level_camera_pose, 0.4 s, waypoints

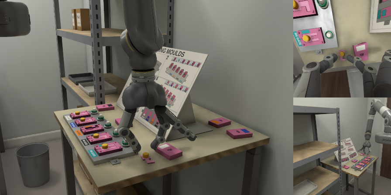R -3 330 674, 3 100 1, 95 -3 29, 27, tips 0 -26 176, 30 124 158, 0 24 178, -30 124 158. Base. Camera 376, 0 28 96, 100 0 0
R499582419503600501595497529027t500500500i500500500m500500500r500500500 B500500500

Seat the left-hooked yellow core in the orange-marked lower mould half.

R499584419503600501596497529027t500499500i500502498r500501499
